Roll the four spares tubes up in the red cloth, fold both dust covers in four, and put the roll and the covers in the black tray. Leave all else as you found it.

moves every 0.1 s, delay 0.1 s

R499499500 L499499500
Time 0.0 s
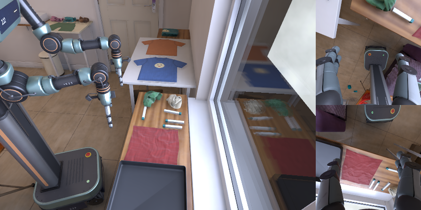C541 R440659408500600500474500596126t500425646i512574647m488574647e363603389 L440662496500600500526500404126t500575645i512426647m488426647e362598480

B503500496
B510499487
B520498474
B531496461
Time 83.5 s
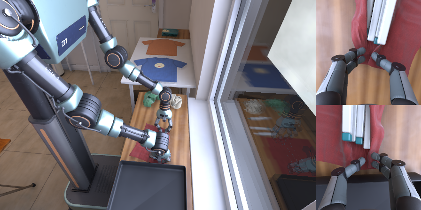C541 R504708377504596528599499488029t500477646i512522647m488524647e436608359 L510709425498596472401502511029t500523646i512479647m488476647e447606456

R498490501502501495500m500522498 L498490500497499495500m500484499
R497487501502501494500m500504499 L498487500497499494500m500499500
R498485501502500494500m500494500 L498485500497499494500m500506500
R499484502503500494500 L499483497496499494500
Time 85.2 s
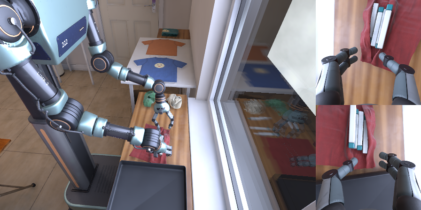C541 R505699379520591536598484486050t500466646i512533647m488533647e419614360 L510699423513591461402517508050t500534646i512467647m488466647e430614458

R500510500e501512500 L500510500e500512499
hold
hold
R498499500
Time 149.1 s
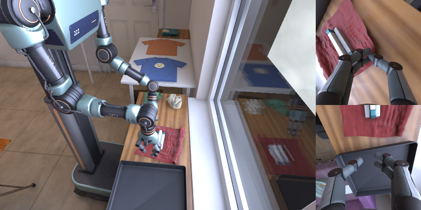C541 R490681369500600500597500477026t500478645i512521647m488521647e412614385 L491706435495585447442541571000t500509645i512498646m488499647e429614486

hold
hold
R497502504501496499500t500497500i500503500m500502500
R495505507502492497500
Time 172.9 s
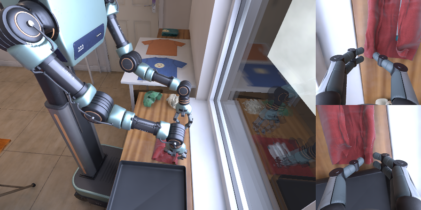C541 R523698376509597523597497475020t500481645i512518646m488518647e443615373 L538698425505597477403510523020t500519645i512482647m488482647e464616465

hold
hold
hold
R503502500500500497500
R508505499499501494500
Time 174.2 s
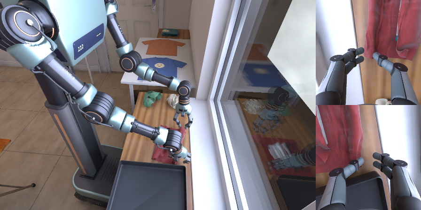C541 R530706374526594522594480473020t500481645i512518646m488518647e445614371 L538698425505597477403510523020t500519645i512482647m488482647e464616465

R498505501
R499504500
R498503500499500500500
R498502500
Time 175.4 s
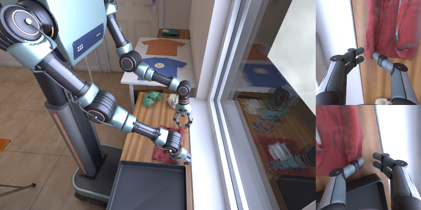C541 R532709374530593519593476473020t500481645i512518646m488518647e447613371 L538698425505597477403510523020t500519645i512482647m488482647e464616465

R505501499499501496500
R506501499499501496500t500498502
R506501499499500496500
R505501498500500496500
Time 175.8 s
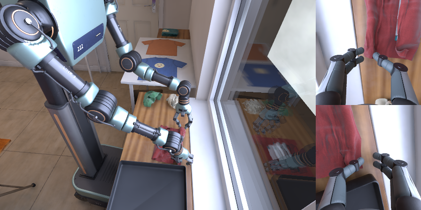C541 R535709373535592518592471473020t500481645i512518646m488518647e448612371 L538698425505597477403510523020t500519645i512482647m488482647e464616465

R505501498500501496500
R506501498499501496500
R506501499499500496500t500497501
R505501499499500496500
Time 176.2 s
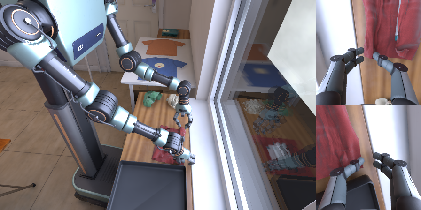C541 R538708373539590517590466472020t500482646i512518646m488518647e449611370 L538698425505597477403510523020t500519645i512482647m488482647e465616465

R503501499499501496500
R502502499
hold
R500502500500500499500
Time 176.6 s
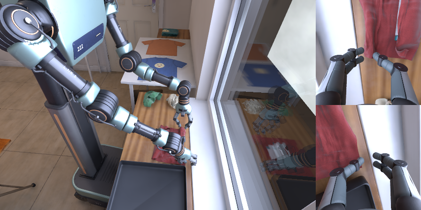C541 R540708372543589516588462472020t500481646i512518646m488518647e450611370 L538698425505597477403510523020t500519645i512482647m488482647e464616465

Rt500497500
hold
R498501500t500495501i500501500m500501500 Li500501500
R497499501500499502500 L501499500t500499500m500501500
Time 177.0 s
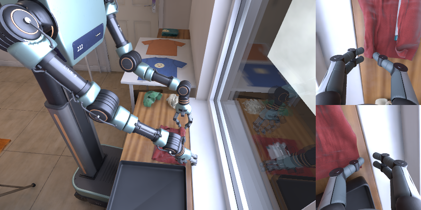C541 R540708372543589516588462472020t500481645i512518646m488518647e450611370 L538698425505597477403510523020t500519645i512482647m488482647e465616465

R495496501500498504500 L501499500500499501500
R493491503499497506500 L502499500
R492488503499497508500 L502498500501499501500
R493486503499497509500t500502499 L502498500501498501500
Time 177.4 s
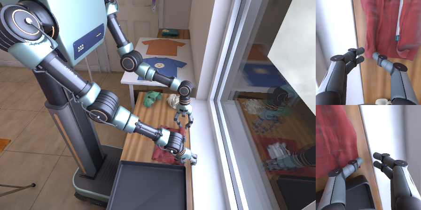C541 R539706373536592517591468475025t500477646i512519646m488519647e449612371 L539698425504597478403509522019t500518645i512483647m488483647e466615465

R493487503499496509500 L502499499
R493487503499496509500t500503499 L503499500500499501500
R493487503499496509500 L504498500500499501500
R494489503499497508500 L502499500500499501500
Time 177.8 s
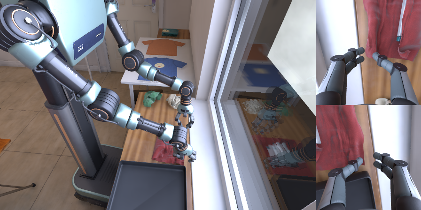C541 R535701374521596517597482481023t500479645i512519646m488519647e451610372 L541698425502598478402507520018t500518645i512483647m488483647e469613464

R495492503500498506500 L501499500500499501500
hold
hold
L498499500
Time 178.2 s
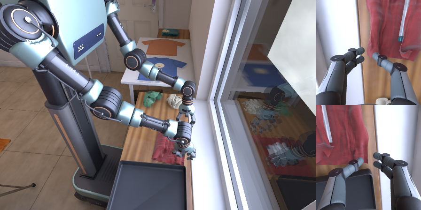C541 R534699375515597518598488483022t500480645i512519646m488519647e452609372 L542698425501598479402506519018t500518645i512483647m488483647e471613464

hold
hold
R499503500e502504499 L499504500e502504499
R499510500e502511499 L499511500e502511499
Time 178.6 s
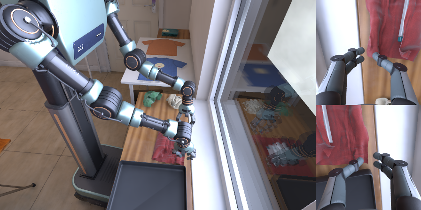C541 R534700375516597518598488483022t500480645i512519646m488519647e452610372 L541699425502598479402506519018t500518645i512483647m488483647e471614464

R499514500e502515500 L499514500e502514499
R499512500e502512500 L499511500e502512499
hold
hold
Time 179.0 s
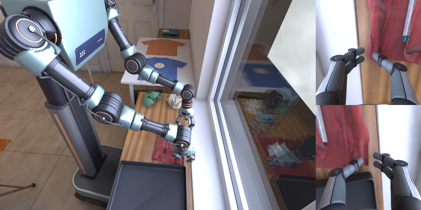C541 R534705375515597518598488483022t500480645i512519646m488519647e452615372 L541704425501598479402506519018t500518645i512483647m488483647e470619464

hold
hold
hold
R498501500498500501500 L500502500501500500500
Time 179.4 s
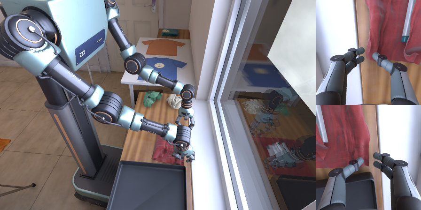C541 R534705375515597517598488483022t500480645i512519646m488519647e452615372 L541704425501598479402506519018t500518645i512483647m488483647e470619464

R495503500497500503500 L500505500502500500500
R494504501497500504500 L499507500503500500500
R494505500497500504500 L499508500503499500500
R496506500 L499508500
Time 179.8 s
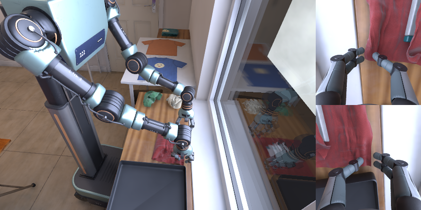C541 R532707375510599513598492483022t500480645i512519646m488519647e455613373 L541707425501598483402505518018t500518645i512483647m488483647e473617463

R498505500 L499506501
R498504500 L499504501
R499503500 L499504500
R498503500 L498503500
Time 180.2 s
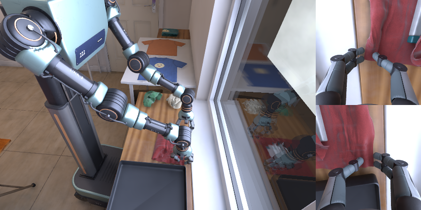C541 R532710375510599513598493483022t500480645i512519646m488519647e458610372 L542710425501598483402505518018t500518645i512483647m488483646e475615463

L498502501
R499502500
hold
hold
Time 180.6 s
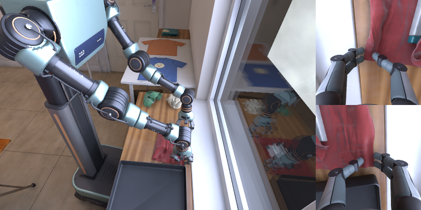C541 R532710375510599513598493483022t500480645i512519646m488519647e460609371 L542710425502598483402505518018t500518645i512483647m488483646e476615462

Rt500499501 Lt500500501
Rt500503501i500496500m500496500 Lt500497501i500505500m500504501
R497501500i500495500m500495500 L498502501t500496500i500506499m500504500
R496502500t500504500m500495500 L497502501t500495500i500506500m500505500
R496502500t500505500i500495500m500495500 L495503501t500494500i500506500m500506500
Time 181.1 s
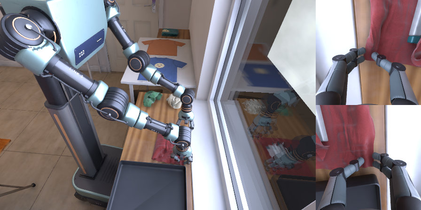C541 R531710375509599513598493483016t500482645i512515647m488515647e458610371 L542709425502598483402505518011t500515646i512488647m488485647e476615463

R496502500t500505500i500495500m500495500 L495502501t500495500i500505500
R496502500i500495500m500495500 L494502501t500495500i500506500m500506500
R496502500t500505500i500495500m500495500 L494503501t500495500i500506500m500507500
R496502500t500505500i500495500m500495500 L494503501t500495500i500506500
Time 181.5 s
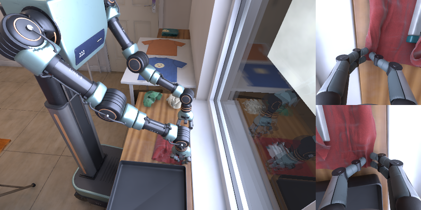C541 R531710375510599513598492483005t500488645i512509647m488510647e456612372 L541709425503598482402506518000t500508646i512495647m488489647e474616463

R496501500i500495500m500495500 L493503501t500495500i500506500m500507500
Rt500505500i500495500m500494500 Lt500495500m500507499
Rt500505500i500495500m500494500 Lt500495500m500508499
R496502501t500505500i500495500m500494500 Lm500507499
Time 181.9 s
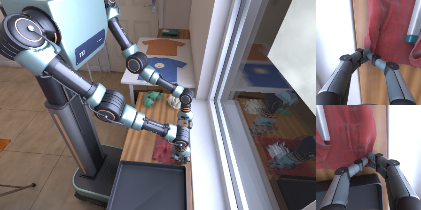C541 R531709375510599513598492483000t500493646i512504647m488506647e455613373 L541709425503598483402506518000t500505647i512497648m488494647e473617463

Rt500505500i500496500m500494499 Lt500496498i500504498m500502499
R496502501500500501500t500505500 Lt500488494i500510495m500509496
Rt500509496i500492496m500492496 Lt500481489i500516492m500515493
Rt500516491i500485493m500486494 Lt500477486i500519489m500519491
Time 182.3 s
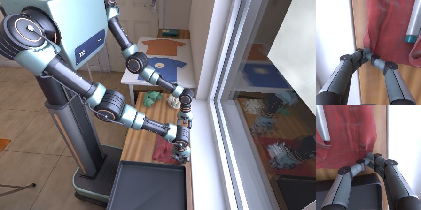C541 R531709375510599513598492483000t500495646i512503648m488503647e455613373 L540710425502598483402506518000t500502645i512497648m488497646e473617463

Rt500522486i500480489m500481490 Lm500515492
Rt500520488i500481490m500483492 Lm500514493
hold
hold
R496500501 L496500501500500500500
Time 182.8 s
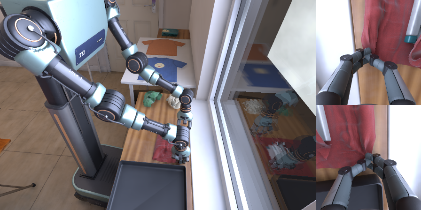C541 R530710375510599513598492483000t500498644i512500647m488500646e455613373 L540710425502598483402505518000t500500644i512499647m488498645e473617463

R496498501 L496498501
R496495500501500501500 L496495501499500499500
R497492500502500501500 L497493501498500498500
R497491500502500500500t500516490i500485492m500487493 L497492501498500498500t500483490i500516492m500512494
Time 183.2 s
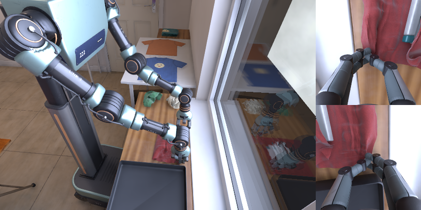C541 R530708375509599514598494483000t500498644i512500647m488499646e453614373 L539708425503598481402507518000t500500644i512499647m488499645e469619464

R497492501502500500500t500511495i500490495m500492496 L497492501t500482489i500517491m500513493
R498494500t500508496i500492496m500494497 L497493501499500499500t500481489m500514493
R499496500t500509496i500491496m500493497 L499495500499500499500i500518490
R499497500t500512494i500489495m500491496
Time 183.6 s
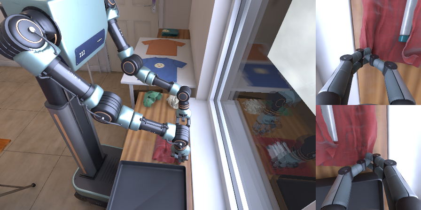C541 R529706375509598516598494483000t500497645i512501647m488500646e451616373 L539706425505598480402509518000t500500645i512499647m488499645e466621464

Rt500514492i500487493m500489494 Lt500481488
Rt500516491i500486492m500488493 Lt500505501i500497500m500497501
Rt500518489i500484491m500486492 Lt500506501
Rt500497501i500504500m500505501 Lm500497501
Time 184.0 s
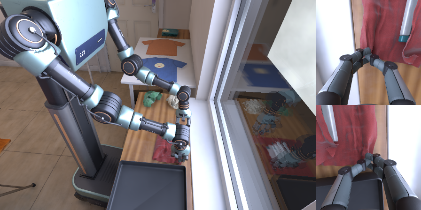C541 R529706375509598516598494483000t500498645i512500647m488499646e451616373 L539706425505598479402509518000t500503645i512496647m488497646e466621464

Rt500497501i500504500m500505501 Lt500503500i500499500
Rt500497501 Lt500501500i500500499
Rt500498500 Lm500499500
Rt500499500 Lt500500499
Rt500499500 Li500501499
Ri500499500m500501500 Lt500500499m500499500
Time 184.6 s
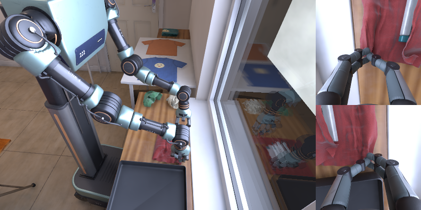C541 R529706375509598516598494483000t500496644i512503646m488503645e451616373 L539706425505598480402509518000t500504644i512497646m488497645e466621464

Rt500499500 Li500501500
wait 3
Ri500500499m500502500
hold
Rt500500499
hold
R499498500501501500500t500498500i500501500m500503501 L498498501499499500500t500502500i500499500m500497501
R498498501501503501500t500490501i500509501m500511502 L498498501499496501500t500510501i500491501m500489502
R497497501502507501500t500480502i500518501m500520502 L498497500499492502500t500519502i500482501m500480502
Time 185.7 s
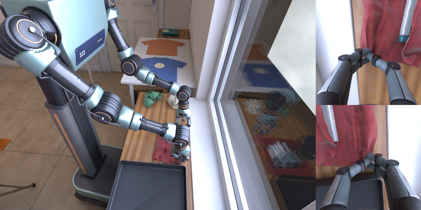C541 R529705376508598517598495480000t500491644i512507646m488508646e451616373 L538706425505598479401508514000t500509644i512493647m488492646e465621465

R497496501503511501500t500479501i500520501m500521501 L498496500498488502500t500521501i500480500m500480501
R496496501503513501500m500514500 L497496500497485503500t500514500i500485500
R496495501503513501500t500494500 L497495500497484503500t500506500i500492500
R496495502503513501500m500502500 L498495500497485503500i500497500m500498500
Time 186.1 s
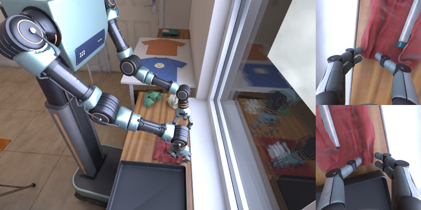C541 R528704376511598520592498461034t500474645i512524647m488525647e448618374 L538704425506597476400504492034t500526645i512476647m488475647e464622465

R497495502503514501500i500501500 L498496500497485503500
R496496502503514501500 L498496501498485503500
R496496501503513501500i500499500 L497496501498485503500t500499500
R496496501503513501500t500501501m500499500 L497495500497485503500i500501500m500501500
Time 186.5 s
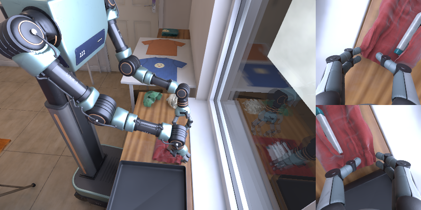C541 R527703377513597521584501445034t500474645i512525647m488525647e444620374 L537703425506596474404499472034t500526645i512475647m488475647e461623466

R496496501503513501500 L497495500497485503500
R497496502502512501500t500501500 L498496500498486503500
R497497501502510501500 L498497500498489502500
R498497501501506500500 L498498500499493501500
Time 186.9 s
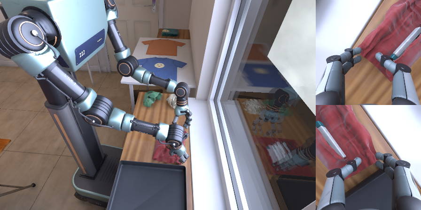C541 R526701377515596523572505431032t500475646i512524647m488524647e441622375 L537701425508596472412494453032t500525645i512476647m488476647e459624467

hold
R499499501500501500500
hold
hold
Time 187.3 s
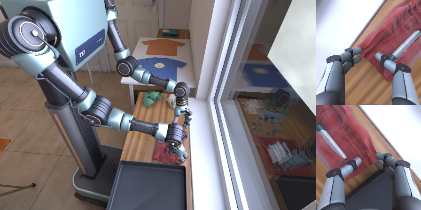C541 R526701377516596522571505429032t500475645i512524647m488524647e441622375 L537701425508596473413493451032t500525645i512476647m488476647e459624467

R499497500t500501500i500498500m500499500 L501500504501499500500i500501500m500502500
R499494500t500506498i500494498m500494498 L502501508504499500500t500494499i500505499m500506499
R499492500t500503500i500496500m500496500 L504502512507498500500t500497500i500502500m500503500
R499490500t500505499i500495499m500495499 L505503515509498500500t500495499i500505499m500505499
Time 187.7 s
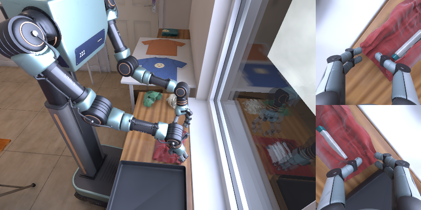C541 R526699377516596522571505429025t500478645i512520646m488520646e440622376 L538702429509598480414497449026t500522645i512479646m488480647e460624467

R499490500t500512496i500491497m500491497 L506504518510497500500t500489496i500510497m500510497
R499490500t500502500i500498500m500498500 L506504517510497499500t500500501i500499500m500499500
R499491500t500497502i500503501m500502501 L504503514508498499500i500497501
R499493500 L502502509505499500500
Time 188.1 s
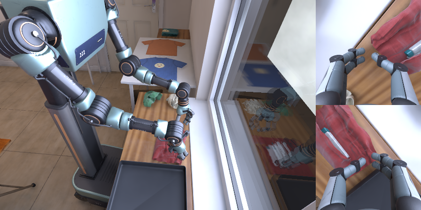C541 R526695377516596522571505429017t500483644i512516646m488517646e439623377 L541704436510599492416504446021t500519645i512482646m488482646e463623466

L501500505503499500500t500503501
hold
L499499500
hold
B500499500
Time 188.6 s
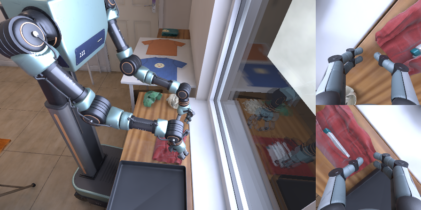C541 R526695377516596522571505429023t500479646i512520646m488519646e439623377 L541705437510599495416506445025t500522646i512480646m488479646e464622466

B502490500
B504476500
B506465500
B506464499
